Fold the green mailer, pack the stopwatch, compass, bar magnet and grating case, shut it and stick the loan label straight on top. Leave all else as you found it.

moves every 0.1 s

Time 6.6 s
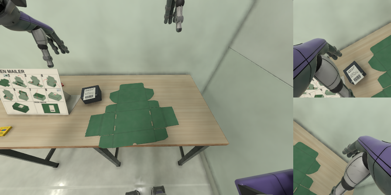C546 R522516353500600500486499599096t515488623i521606624m504606625r487607622e586507306 L417540345500600500514500401096t515512623i522395624m505394625r488418621e389538270

Lr502542447
Lr502515463
Lr501501487
Lr500500495
Lr500499496
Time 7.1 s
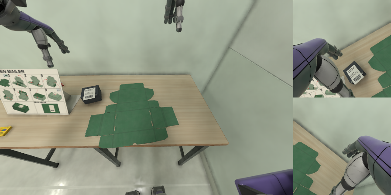C546 R522516353500600501486499599096t515488623i521606624m504606625r487607622e586507306 L417540345500600500514500401096t515512623i523394624m506394625r490460569e389538270

Rr500499500
Ri501500500m501500500r500480501
Ri502500500m502500500r501448487
Ri502500500r502438457
Rr502459447
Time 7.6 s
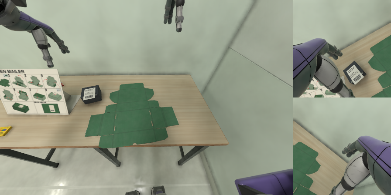C546 R522516353500600501486499599096t515488623i523605624m506606625r488554607e586507306 L417540345500600500514500401096t515512623i523394624m506394625r490460566e389538270

Rr502486461
Rr501498487
Rr500500495
hold
R499501499499500501500
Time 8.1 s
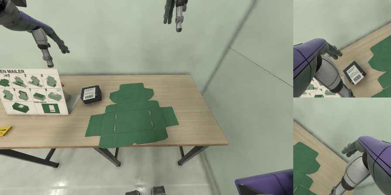C546 R522516353500600501486499599096t515488623i523606624m506606625r490540567e586507306 L417540345500600500514500401096t515512623i523394624m506394625r490460566e389538270

R496503498498499503500
R491507496496498506500
R487510493494498509500
R483512490491498512500e504507500
R479512487489497515500e506508499
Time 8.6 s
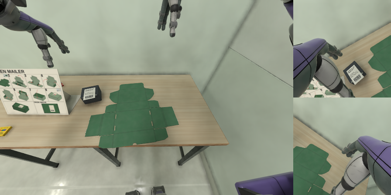C546 R517520351489599493483505598096t515488623i523606624m506606625r490540566e587510306 L417540345500600500514500401096t515512623i523394624m506394625r490460566e389538270

R476512482486497519500e506513500
R473511478482498522500e507516500
R472507475479499524500e507517500
R471503471475500527500e508520499
R473496470471501528500e509521498
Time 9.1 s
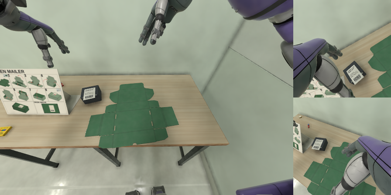C546 R500524336450576458472531591096t515488623i523606624m506606625r490540566e591518306 L417541345500600500514500401096t515512623i523394624m506394625r490460566e389538270

R475488469466503530500e510522497
R480481472462504530500e510523496
R486472478457506530500e511524494
R493466486452507530500e511524492
R500464496448507529500e512525491
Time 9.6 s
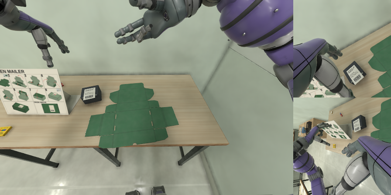C546 R489509322423495437451567555096t515488623i523606624m506606625r490540566e596530304 L417540345500600500514500401096t515512623i523394624m506394625r490460566e389538270

R507464508444508527500e512524489
R514469521440508526500e512524488
R521476532439507524500e512522486
R526489542437506523500e512522486
R529502548435506522500e512520484
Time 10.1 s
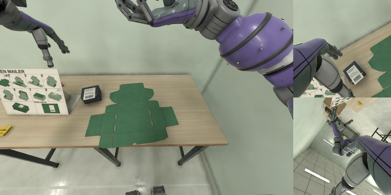C546 R498491337439421501422560486096t515488623i523606624m506606625r490540566e603542297 L417540345500600500514500401096t515512623i523394624m506394625r490460566e389538270

R530520553432505521500e512519483
R529534549435504520500e511516483
R527550544435504518500
R526562536435504517500
R524570524437504516500
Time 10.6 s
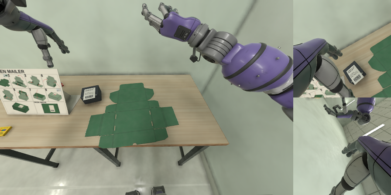C546 R514514365466468588409487460096t515488623i523606624m506606625r490540566e609550288 L417540345500600500514500401096t515512623i523394624m506394625r490460566e389538270

R522579513438505514500
R521583501440507512500e510507482
R523587490440510508500e509507481
R523581480446510504500e509503483
R525571473452510501500e509498484
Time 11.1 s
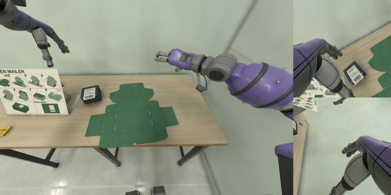C546 R528563364477564574414451516096t515488623i523606624m506606625r490540566e615553277 L417540345500600500514500401096t515512623i523394624m506394625r490460566e389538270

R525563469458510497500e508498486
R525551468465509495500e507496488
R525544468469508494500e506497490
R523535470474507494500e505497492
R520525474479505494500e504496493
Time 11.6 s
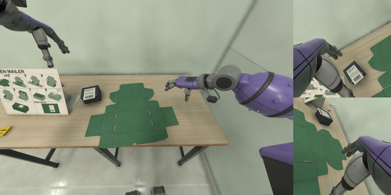C546 R541590346491596526417478552096t515488623i523606624m506606625r490540566e619551271 L417541345500600500514500401096t515512623i523394624m506394625r490460566e389538270

R516519478483504495500e503497495
R513515483487503496500e502498496
R509511487490502497500e501499498
R505504493495501498500e501499499
R502502497498501499500
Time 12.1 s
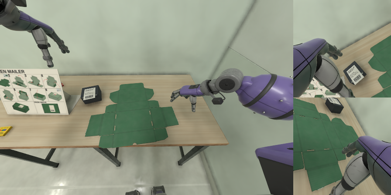C546 R548599336499600501420499560096t515488623i523606624m506606625r490540566e620550269 L417540345500600500514500401096t515512623i523394624m506394625r490460566e389538270

hold
hold
hold
R497506506500501499500t500502501i500495501m500498500 L500518501499503501500t500498501i501505501m500502500
R494512512500502498500t500507501i500489501m500492500 L500535501498506501500t500493501i501511501m500508500
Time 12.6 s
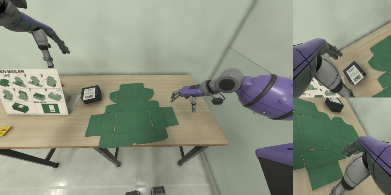C546 R548600336500600500421500561096t515488623i523604625m506606625r490540566e619551269 L417543345499600500513500401096t515512623i523396625m506394625r490460566e389539270

R493515514499503498500t500511501i500486501m500488500 L500542501498507501500t500489501i500514501m500512500
R493514514499503498500t500513501i501488500m500488500 L500541501499508501500t500487501i500512500m500512500
R494513513500503498500t500512500i501489500m500488500 L500540501499508501500t500488500i500511500m500512500
R494514513500503498500t500512500i500489500m500488500 L501541501498508501500t500488500i500511500m500512500
R493514513500503498500t500512500i500490500m500488500 L501540501498507501500t500488500i500510500m500512500
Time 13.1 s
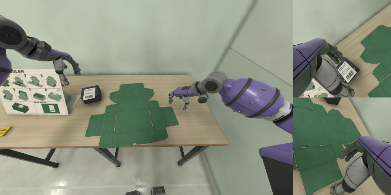C546 R545608343504600498424504565064t515506624i524584626m506587625r490540566e613560276 L417566345497600496498496400064t515494624i524416626m506413625r490460566e387549263

R493514514500503498500t500510500i500495500m500494500 L501541502498507501500t500490500i500505500m500506500
R493514514499503498500t500504500i500497500m500495500 L500541502499507501500t500496500i500503500m500505500
R494514514499503498500t500503500m500496500 L501541501499507501500t500497500m500504500
R494513514500503497500i500497500m500498500 L501541501498507501500i500503500m500502500
R493514513500503497500t500512499i499493499m500494499r500500497 L501541502498508501500t500488499i499507499m500506499r500500498e502510496
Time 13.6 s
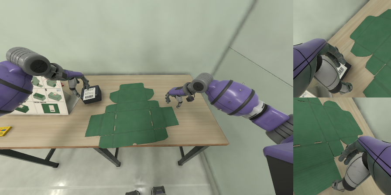C546 R541615351508600497428508569047t515515625i524577626m506578625r490540566e605567282 L418588346494600493485493401047t515485625i524423626m506422625r490460566e388556259

R493514513500502498500t500502500i500499500m500499500r500500499 L500540502499508501500t500498500i500501500m500501500r500501500
R493514513500502498500t500498500i500502500 L500540501499507501500t500502500i500498500
R493514513500503498500r500500502 L501541501499507501500r500500501
R493514514500503498500t500497500 L501541502498507501500t500503500m500499500
R494513514500503498500 L501540502498507502500
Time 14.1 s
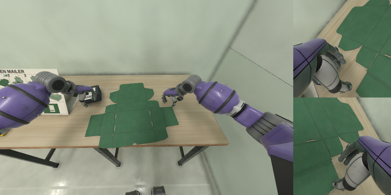C546 R538623357511599495432511572045t515517624i524577625m506577625r490540566e597572287 L418608347492599492472490405045t515483624i524423625m506423625r490460566e390563259

R494514514500503498500 L501540502499507502500
R493514513500503498500 L502541501499508501500
R493513512500503498500 L501538501499507501500
R496508508 L500524501499504501500
hold
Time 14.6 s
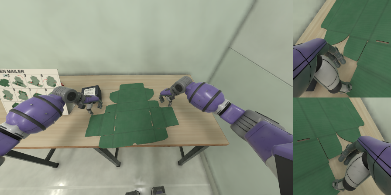C546 R534630364514599494436514576046t515516624i524577625m506577625r490540566e589575291 L418629348488599490460486409046t515484624i524423625m506423625r490460566e395570260

hold
hold
R500511500 L502511500
R500521500 L503521500
R498521497 L505521498
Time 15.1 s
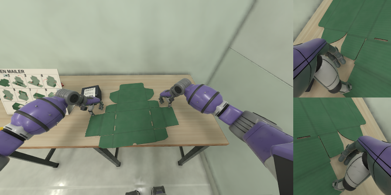C546 R534635364515599494436514576046t515516624i524577625m506577625r490540566e588577291 L419634348488599489460485410046t515484624i524423625m506423625r490460566e397571261

R496512495 L506512496
R495507493 L507507494
R495504492 L508504494
R497502494 L505502495
hold
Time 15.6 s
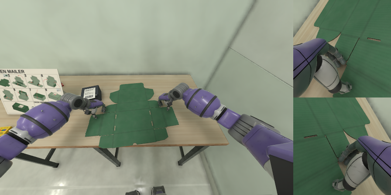C546 R532638362514599495436513576045t515516624i523577625m506577625r490540566e588579289 L422638346488599490460486409046t515484624i523423625m506423625r490460566e397573259

R500502499i501501500 Li501499500
hold
L501502499
R504502497 L505502497
R509502495 L510502495
R516502492i501501501 L516501492
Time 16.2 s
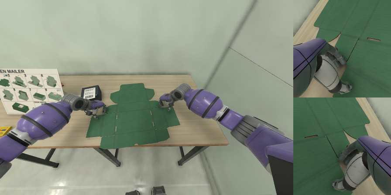C546 R535638360514599495436513576046t515516624i524578625m506577625r490540566e590578288 L425638344488599490460486409045t515484624i523424625m506423625r490460566e397574259

R520502491 L519501491i502497501
R518502492 L517501493
R514503494 L514501494
R508503497i499498500 L508502496i501496501
R503503498
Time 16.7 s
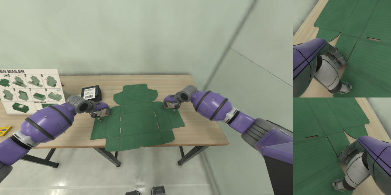C546 R541638358514599495436513576046t515516624i524579626m506577625r490540566e596577284 L431638342488599490460486409045t515484624i524424626m506423625r490460566e397575257

L502502500
Ri500497500 Li501496500
R501500499 L502500499i501495500
R498488498499498499500 L502489498500501500500e495493500
R493475498499494500500i500498499 L503477496501501499500
R485477497500489502500i500500499 L507476490504500498500i500501500
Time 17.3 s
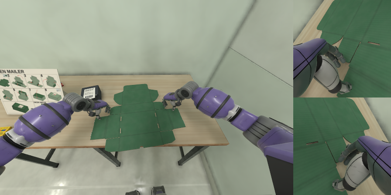C546 R539631357514599495432513572045t515516624i524576625m506577625r490540566e596575285 L432631340489599492460488409048t515484624i525420626m506423625r490460566e395573257

R477491494499486502500i500501500 L512487481506500498500i499503500
R471497494499483503500 L517494474508500497500
R471500494499482503500 L519496471509500496500
R471501493500482503500 L520498471509500496500
R471501494500481503500 L520499470509500496500
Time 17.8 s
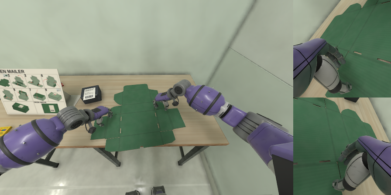C546 R523630353510599498411510546046t515516624i524577626m506577625r490540566e591576290 L442628326494599508460505409046t515484624i524422626m506423625r490460566e390572243

R471501494499481503500 L520499470509500496500
R471501494499482503500 L520499471509500496500
R471501493500482503500 L520499471510500496500
R471501493500482503500 L520499470510500497500
R471502493499482503500 L521500470510500497500
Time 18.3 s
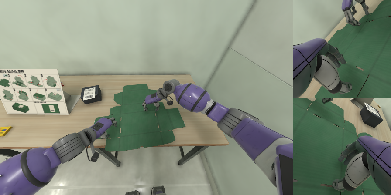C546 R507630350505600500401505512046t515516624i524577626m506577625r490540566e580577295 L454627311501596527461525411046t515484624i524423626m506423625r490460566e390575227

R472504495499482503500 L521502472510500496500
R475509495500483503500 L522504474509500496500e513512468
R478513496500485503500 L523506475509500497500e518514467
R485515498500489502500 L525507474510500497500e524516462
R492516499500494501500 L524508476510500497500
